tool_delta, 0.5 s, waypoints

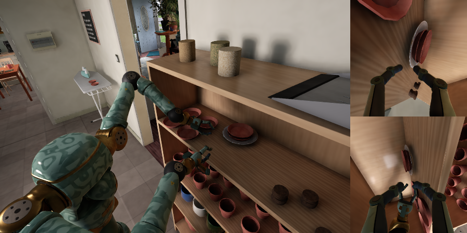R 84 473 497, 72 22 66, -22 97 -8, 14, tips 0 -13 96, 0 13 97. L 117 492 653, 87 48 -10, 49 -87 2, 15, tips 0 12 96, 0 -14 97. Camera 538, -5 53 85, 100 9 0

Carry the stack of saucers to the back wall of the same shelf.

R500501501500501499501t500500500i500500500 L496497483499500500499t500500500i500502500
